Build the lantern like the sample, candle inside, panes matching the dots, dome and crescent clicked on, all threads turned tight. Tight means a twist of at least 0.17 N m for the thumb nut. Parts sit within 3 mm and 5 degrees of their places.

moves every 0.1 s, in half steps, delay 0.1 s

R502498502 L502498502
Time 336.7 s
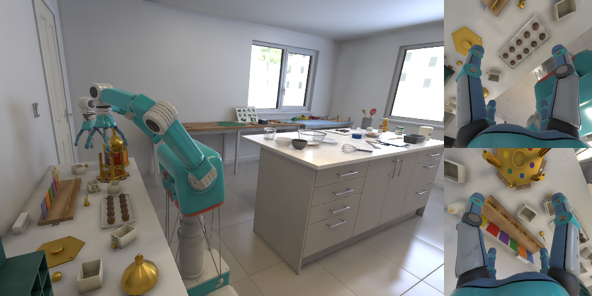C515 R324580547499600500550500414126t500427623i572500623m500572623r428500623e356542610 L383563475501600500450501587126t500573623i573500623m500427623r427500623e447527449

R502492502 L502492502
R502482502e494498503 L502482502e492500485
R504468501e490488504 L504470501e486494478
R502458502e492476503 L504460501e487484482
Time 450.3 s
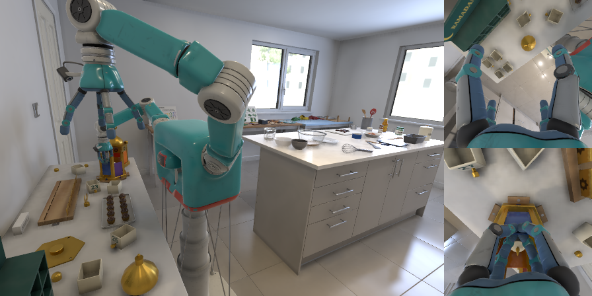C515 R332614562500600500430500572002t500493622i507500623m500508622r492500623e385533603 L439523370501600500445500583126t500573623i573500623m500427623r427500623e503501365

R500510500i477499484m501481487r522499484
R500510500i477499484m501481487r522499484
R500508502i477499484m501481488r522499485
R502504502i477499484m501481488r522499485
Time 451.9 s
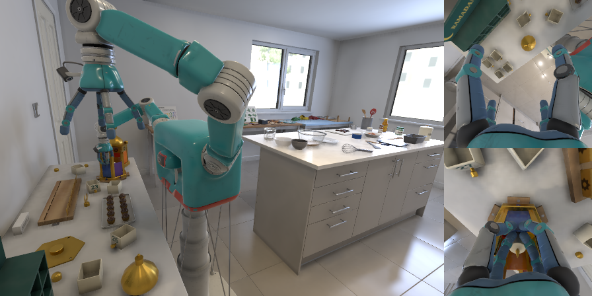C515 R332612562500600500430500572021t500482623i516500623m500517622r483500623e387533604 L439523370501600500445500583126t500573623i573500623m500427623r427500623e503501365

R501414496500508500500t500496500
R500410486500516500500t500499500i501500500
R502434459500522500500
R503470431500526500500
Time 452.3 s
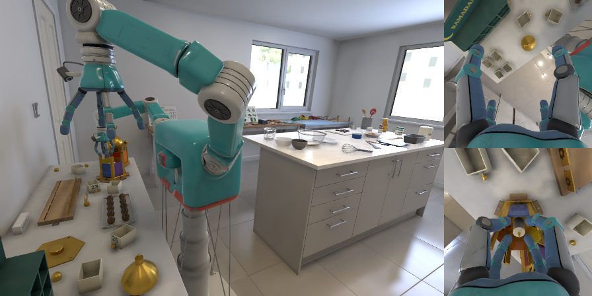C515 R332595559499600500437500578035t500476623i525500623m500524623r475500623e388531604 L439523370501600500445500583126t500573623i573500623m500427623r427500623e503501365

R503504413500528500500
R503526404500530500500
R505532402500530500500
R505530402500530500500e437502445
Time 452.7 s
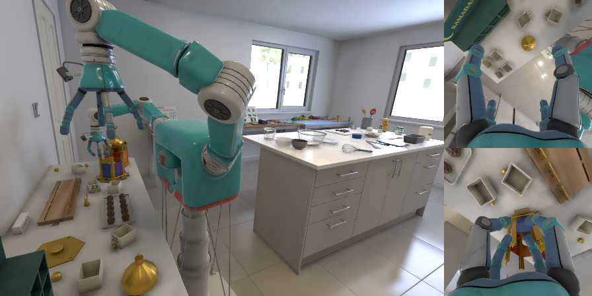C515 R333597540500600500455500589036t500475623i524500623m500524623r475500623e375532595 L439523370501600500445500583126t500573623i573500623m500427623r427500623e503501365

R505530402500530502500e438500437
R505528402500530502500
R505530404498532500500
R505530404498532500500
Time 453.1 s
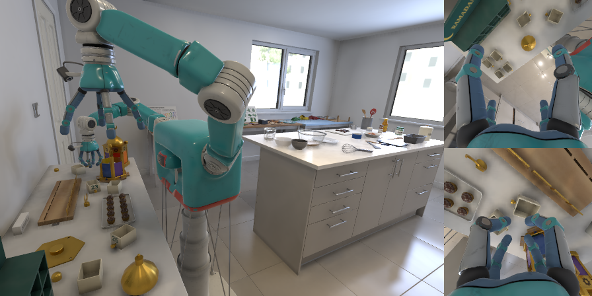C515 R334604518499600500476499597036t500475623i524500623m500524623r475500623e362533580 L439523370501600500445500583126t500573623i573500623m500427623r427500623e503501365

R505528404500530500500
R505528402500530500500
R505528402498530500500e464512411
R505528404498530500500
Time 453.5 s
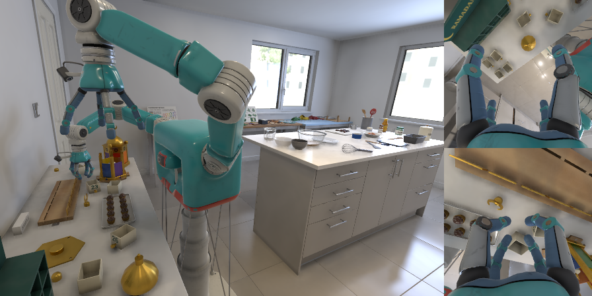C515 R335611496500600500499500600036t500475623i524500623m500524623r475500623e352537561 L439523370501600500445500583126t500573623i573500623m500427623r427500623e503501365

R505528404500530502500
R506528406500530502500
R505528418498526500500
R504526435498520500500
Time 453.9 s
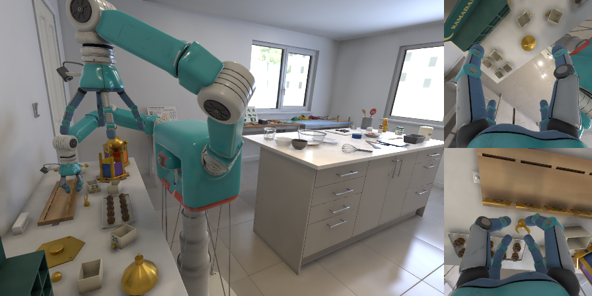C515 R336617475500600500522500598036t500475623i524500623m500524623r475500623e348542541 L439523370501600500445500583126t500573623i573500623m500427623r427500623e503502365

R504520459500512500500
R503514477
R503508491500502502500
R502502498
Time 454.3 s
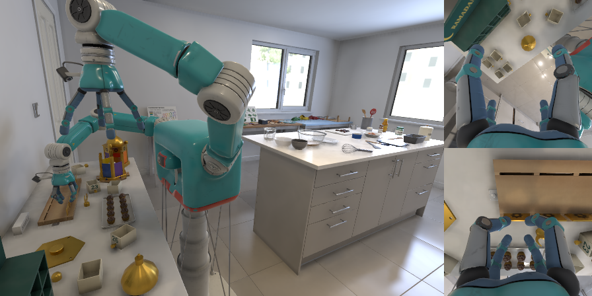C515 R337622467500600500529500596036t500475623i524500623m500524623r475500623e347545534 L439523370501600500445500583126t500573623i573500623m500427623r427500623e503502365

R502498500498500500500
hold
hold
hold
